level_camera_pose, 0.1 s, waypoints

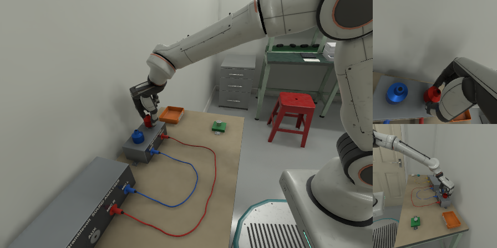R -184 413 604, 1 100 0, -72 1 69, 20, tips 21 38 176, 21 97 178, 9 62 99, -14 57 89, -30 57 80. Base. Camera 521, -4 59 80, 100 6 0
R454603401501600500428501569020t500500500i500500500m500500500r500500500l500500500 B500500500

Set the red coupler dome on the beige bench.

R454603401500600500412500547005t502517496i502482496m500500494r500501495l500501496 B501500500
